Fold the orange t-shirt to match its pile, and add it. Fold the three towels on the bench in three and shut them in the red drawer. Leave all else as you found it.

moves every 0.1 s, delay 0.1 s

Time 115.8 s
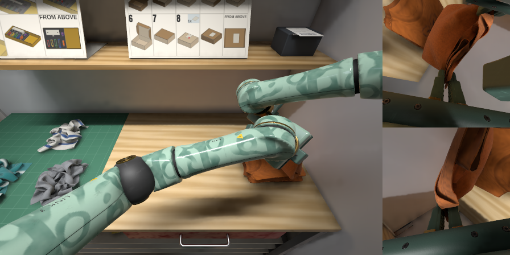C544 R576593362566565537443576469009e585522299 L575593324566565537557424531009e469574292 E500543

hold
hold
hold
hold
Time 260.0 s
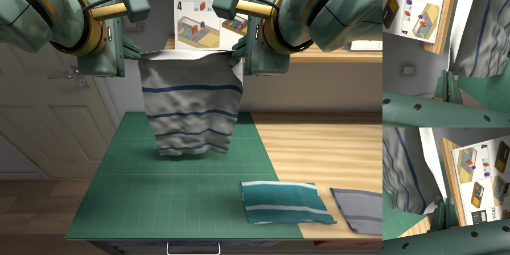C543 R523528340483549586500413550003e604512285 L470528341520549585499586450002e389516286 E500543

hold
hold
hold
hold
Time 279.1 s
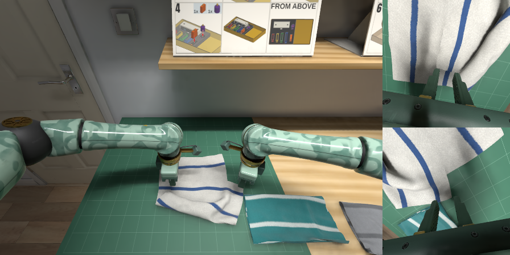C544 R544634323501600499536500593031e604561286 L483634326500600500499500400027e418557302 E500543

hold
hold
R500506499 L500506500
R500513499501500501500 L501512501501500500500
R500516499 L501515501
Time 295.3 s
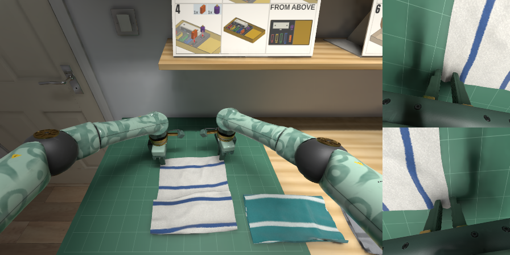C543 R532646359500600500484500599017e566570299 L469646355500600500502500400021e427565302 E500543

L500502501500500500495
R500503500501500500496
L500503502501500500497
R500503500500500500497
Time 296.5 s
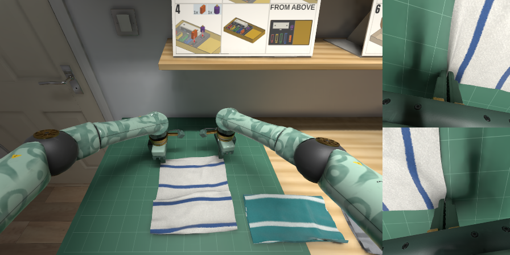C543 R532646359500600500484500599002e566570299 L469646355500600500502500400002e427565302 E500543

R500503501
L499503501
hold
hold
hold
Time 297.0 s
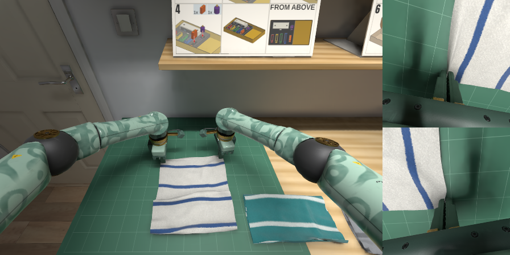C543 R531646359500600500484500599002e566570299 L469646355500600500502500400003e427565302 E500543

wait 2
R501497499503502501500 L499497500503500500500
R501490497505505502500 L499491498505500500500
R500482493507507503500 L500482494507501499500
R501477489508508503500 L500477489509502499500
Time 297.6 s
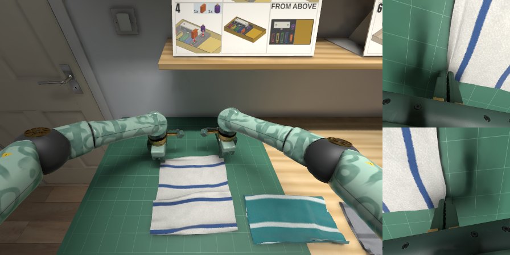C544 R532643358499600505489495599002e571569298 L469643354500600505502505400003e423563301 E500543

R501478485508505503500 L499478485509501499500
R501481482508502502500 L500481483508500498500
R500483479507500502500 L500483481507500498500
R500484477507500502500 L500484478507501499500
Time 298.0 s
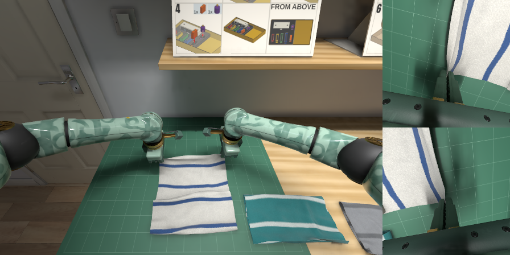C544 R532635352496598519495481598002e586566295 L469634348503598518501518402003e411558300 E500543

R501486476507500502500 L500487476507501499500
R501488475507500502500 L500489476507500499500
R501491475506499502500 L500491477506500499500
R501493474506499502500 L499492476506501499500
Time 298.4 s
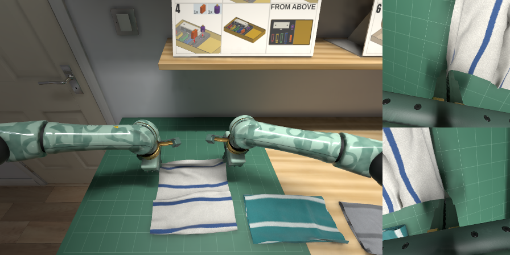C544 R532629342492595529495471595002e597564290 L469629339505596529501529404003e403554297 E500543

R500494474506500501500 L500494475506501499500
R500494474506500501500 L500495474506500499500
R501495474506499501500 L500495474506500499500
R501496473505499501500 L500496475506501499500
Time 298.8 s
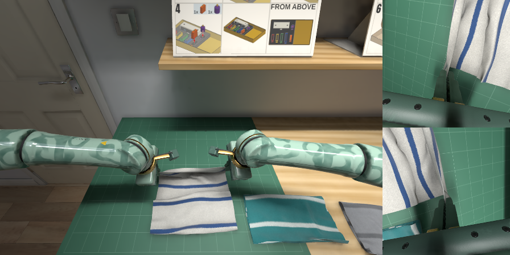C544 R532626331490592538495462592002e604564285 L469626328508592537501537407003e397554294 E500543

R501498473505500501500 L500498475506501499500
R501500474506500501500 L499500475506500499500e496506496
R500502473507499502500 L499502474506500500500
R501503474507499502500 L500502475507501500500
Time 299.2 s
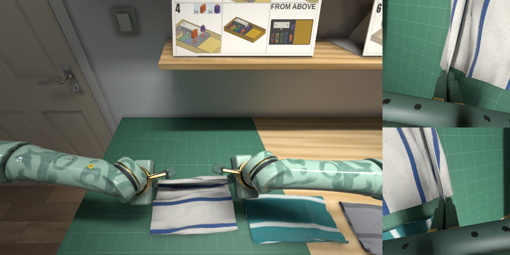C544 R532625319487588545496454589002e609566280 L469625317510588546501546411003e394556292 E500543

R501504474506500501500e506508489 L501503475507501499500
R501505474506500501500 L500505475507500499500
R501506474507499501500 L499507476507500499500
R501508475508499501500 L500508476507501499500
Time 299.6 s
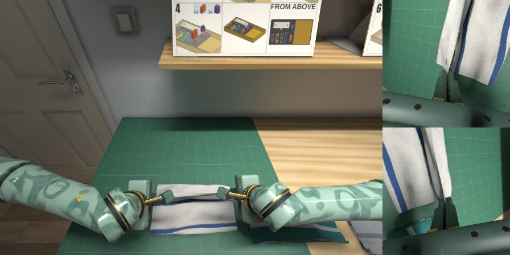C544 R532628307485582554496444583002e612572273 L469627305512582555501556417003e394565288 E500543

R500510476508499502500 L500511477508501499500
R500513477508499502500 L500513478508501499500
R501516480508499501500 L500515481509501499500e504524490
R501518484509499501500 L500517484509501499500
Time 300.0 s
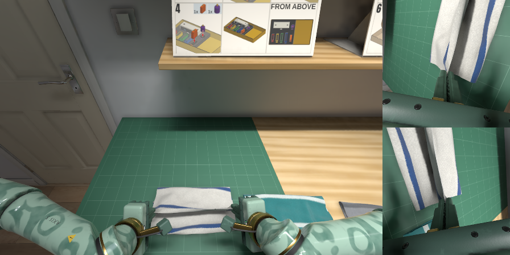C544 R532632298482576562496436577002e613578267 L469632297514576563501564423003e394573285 E500543

R501518489509499502500 L500518489508501499500
R501518492508499502500 L499518492508501499500
R501515494506499501500e499506495 L499515494506501500500
R501511497504499501500 L499510496504501500500
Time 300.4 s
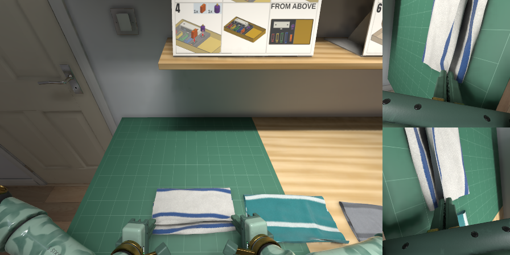C543 R532639294479567571497427568002e613583261 L469639292516568572501573431003e396581281 E500543

R501506499 L499506499
hold
L500500500500500500500
hold
hold
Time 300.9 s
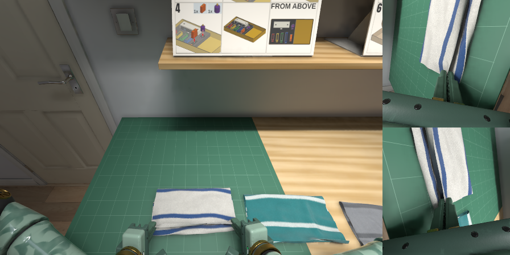C544 R532641293478566572497426567002e613584260 L469641292517566573501575433003e396583279 E500543

R501500500 L499500499
R500499498 L499500497
R500499497 L499499495
L499499495
R501500499
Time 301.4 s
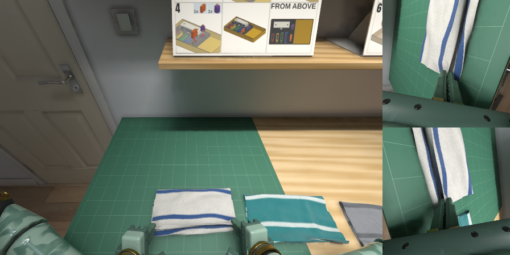C544 R532641292478566572497426567002e613584260 L469641290517566573501574433003e396584279 E500543

R501500499
hold
hold
R500500500500501499520 L499500500500500501520
hold
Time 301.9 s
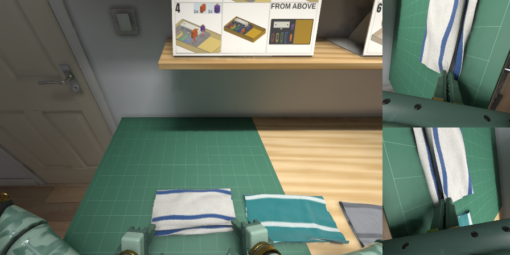C544 R532641292478566572497426567002e613584260 L469641290517566573500574433003e396584278 E500543

R500500499500500500500
hold
hold
R500500500
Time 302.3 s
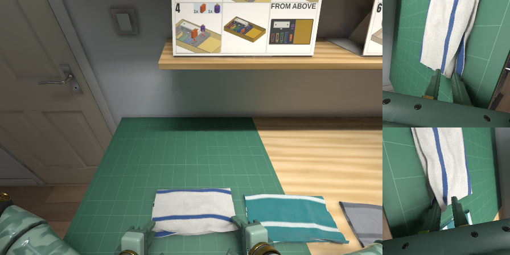C544 R532641292478565572497425567022e613585260 L469641290517566573500575433022e396584278 E500543

hold
R501499498498500501500 L500499498497501499500
R502498495494500501500 L499499495494502498500
R502497494491500502500 L498498494491503497500e487487500
R501496493488499503500 L498496493488504497500e484482500
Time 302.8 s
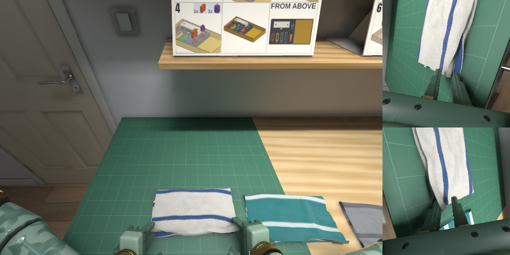C544 R532641290478569568498429571022e614584260 L468641289519570569500570429023e395582279 E500543

R501495493487499503500 L499495493487505497500e483479500
R501495494487500503500 L499494494487506496500e483477498
R500494495487500503500 L500493495487506496500e484476500
R499493496487499503500 L500493496487505497500e488475504
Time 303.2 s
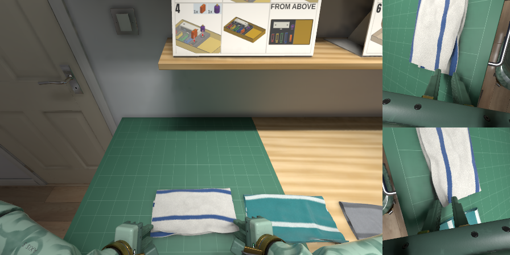C543 R533639288474580554501444583022e617578261 L468639286528580553497556417023e388574279 E500543

R499492497487500502500 L500492497487503498500e493476507
R500492498486500500500 L500492497487502500500e497477509
R499491499486500497500 L500491498487500503500
R497490500487501496500 L500490501487498505500
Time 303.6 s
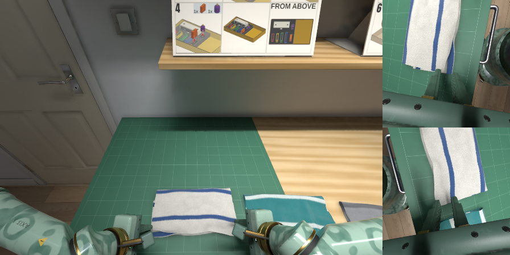C544 R533636287472588538501461592022e619571265 L468636285530588536494539408023e384564281 E500543

R496490502487501495500 L500490503486497505500
R495489504487501495500 L500489504486497506500
R493488506486501495500 L500488505487498506500
R492487507486501495500 L500487507487498506500
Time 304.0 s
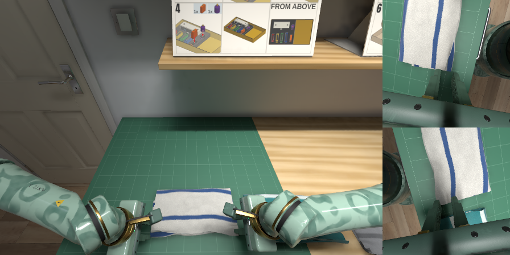C544 R531631288479596520500479598022e615566274 L468631286522596519495520402023e388555288 E500543

R492487507488501495500 L502487507488498505500
R493488507490501496500 L502488507490498504500
R494491505492501497500 L502491506492498503500
R496493503494501498500 L501494504495499503500
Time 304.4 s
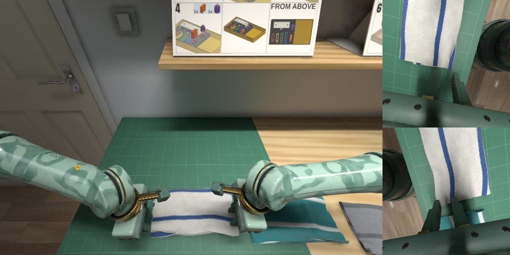C544 R528626291485599504501496600022e608560283 L469626289515599503498504400023e393546293 E500543

R498496502 L500497501497499502500
hold
L500499500500500500500
hold
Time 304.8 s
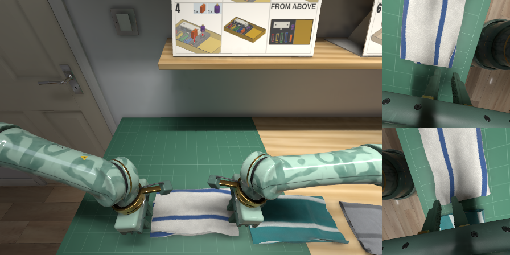C544 R527625292486599500502500600022e606558286 L469625290513599500499500400023e395543294 E500543

hold
L500500499 B499498500
B497495500
B494491500
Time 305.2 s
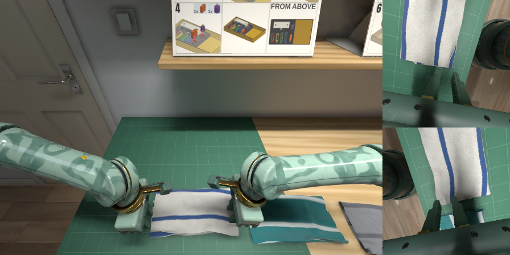C544 R527625292486599500502500600022e606558286 L469625290513599500499500400023e395543294 E500543

B492487500
B490484500
B488481500
B485476500
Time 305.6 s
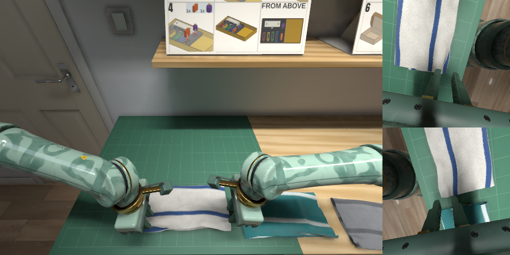C544 R527625292486599500502500600022e605558286 L469625290513599500499500400023e394543295 E500543

B483473500
B482470500
B480468500
B478465500
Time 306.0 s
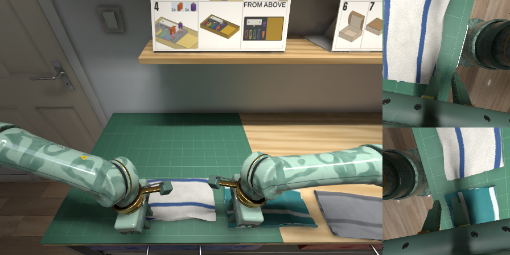C544 R527625292486599500502500600022e604558287 L469625290513599500499500400023e393543295 E500543

B476462500
R500499499 B475459500
B474458499
B472456499
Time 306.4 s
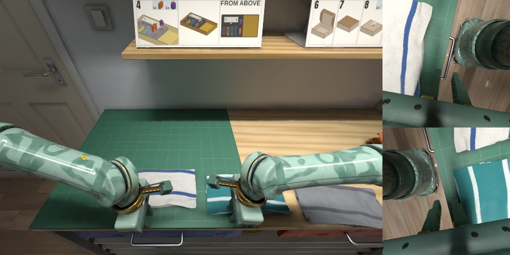C544 R527625292486599501502500600022e603558288 L469625290513599500499500400023e392543296 E500543

B472456500
B471454500
B471454500
B470452500
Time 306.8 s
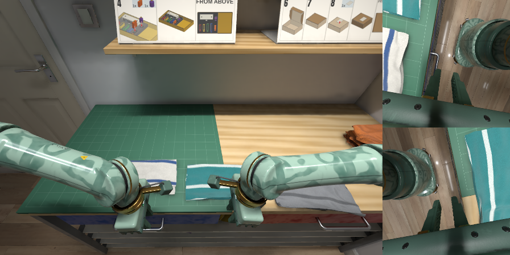C544 R527625292486599500502500600022e603558288 L469625290513599500499500400023e392543296 E500543

B471453500
B471453500
B471453500
B471453500
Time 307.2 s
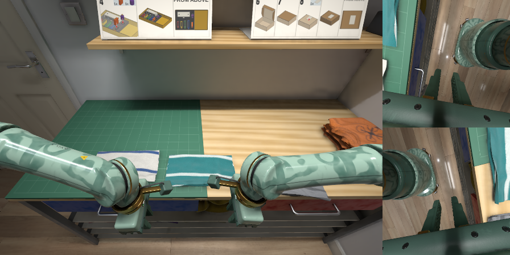C544 R527625292486599500502500600022e603558287 L469625290513599500499500400023e392543296 E500543

B472455499
B473457499
B474459500
B475460500
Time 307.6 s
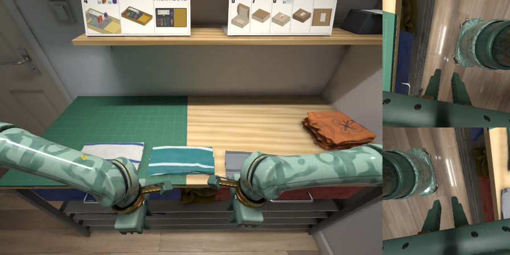C543 R527625292486599501502500600022e603558287 L469625290513599500499500400023e392543296 E500543

B476461500
B478464500
B480468500
B481471500
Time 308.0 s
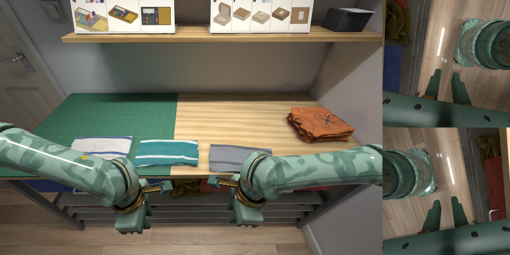C543 R527625292486599501502500600022e604558287 L469625290513599500499500400023e392543296 E500543

B483474500
B485476500
B488480500
B490484500
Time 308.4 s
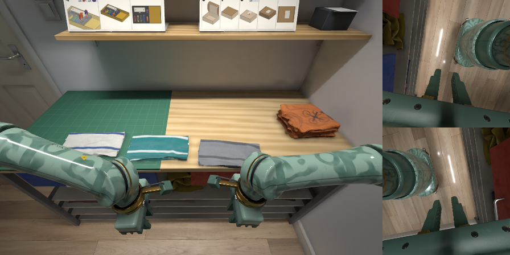C543 R527625292486599501502500600022e604558287 L469625290513599500499500400023e393543295 E500543

B492487500
B494491500
B497495500
hold
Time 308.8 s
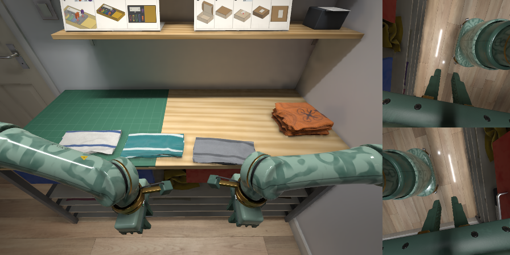C543 R527625292486599501502500600022e605558286 L469625290513599500499500400023e394543295 E500543

hold
hold
hold
R506504501503500500512
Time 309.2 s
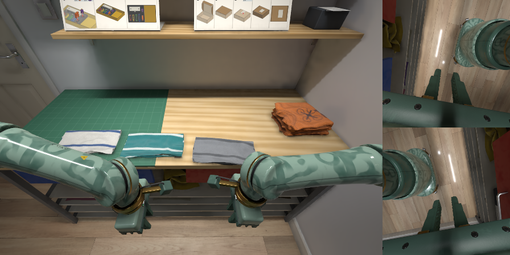C544 R527625292486599500502500600022e606558286 L469625290513599500499500400023e395543294 E500543

R512510504507500499500
R519516506511500498500
R523520509514501498500
R525521511515501498500
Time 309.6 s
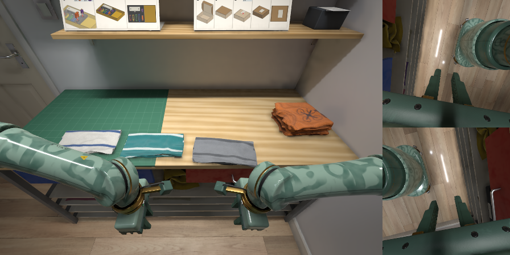C544 R533630294488599512502488599034e609561282 L469625290513599500499500400023e395543294 E500543

R525521513515500497500
R524521514515500497500
R523521515516501498500
R523520515516501498500
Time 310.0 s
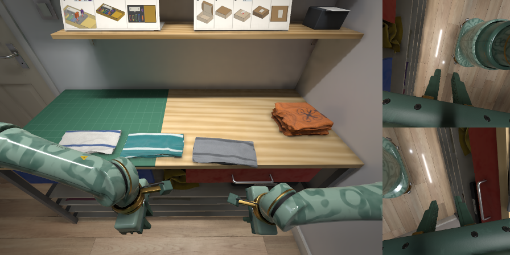C544 R543639300492594533502467594034e616566273 L469625290513599500499500400023e395543294 E500543

R522519516515501497500
R521519517515500498500
R520519518516501498500
R520519518516501499500
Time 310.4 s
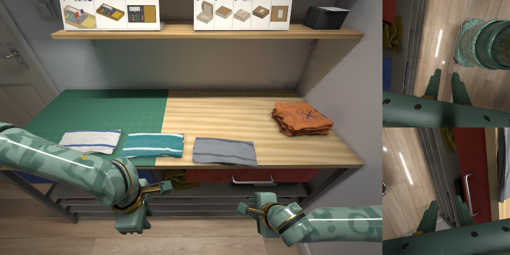C544 R552648307495585553501447585034e619570265 L469625290513599500499500400023e395543294 E500543

R519519520516501499500
R518518522516501499500e497511495
R517518524516501499500e494512498
R517518526516501499500e492514499
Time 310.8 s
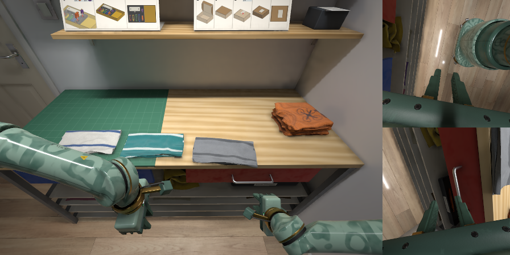C544 R560656316498570571501429570034e619575261 L469625290513599500499500400023e395543294 E500543

R516517526515501499500
R514515524514501499500
R512512522512501499500
R509509517509501499500
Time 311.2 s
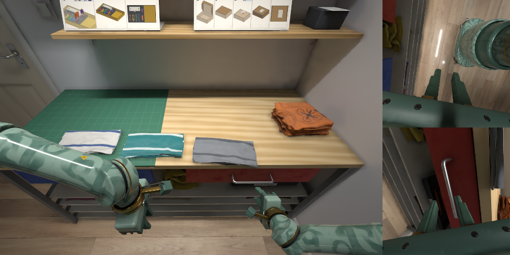C544 R567663326500554584501416554034e615581261 L469625290513599500499500400023e395543294 E500543

R506506512506501500500
R503503506504501500500
hold
R500500500
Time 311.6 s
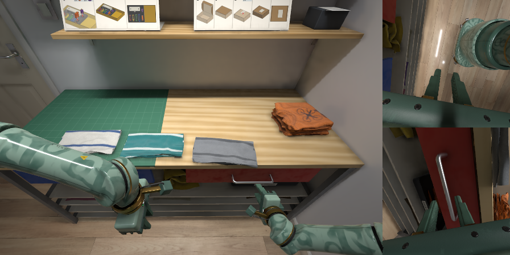C544 R569666330501547588501412547034e612585261 L469625290513599500499500400023e395543294 E500543

hold
hold
R500501504
R500503508
R500505512
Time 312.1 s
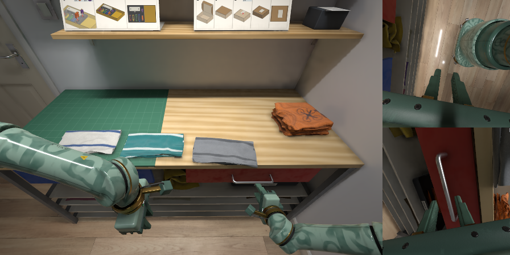C544 R569666332501547589501411547034e611585261 L469625290513599500499500400023e395543294 E500543

R500506515499500500500
R500507517
R500507517e489502511
R500506515
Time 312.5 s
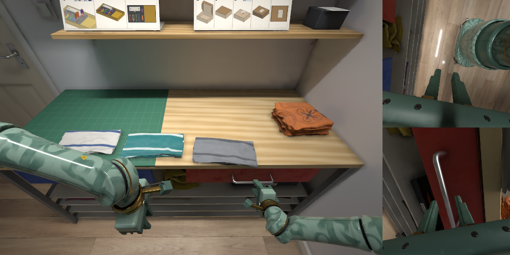C544 R569669338501547588501412547034e608587264 L469625290513599500499500400023e395543294 E500543

R500505513
R500504510
R499503507
R500501503
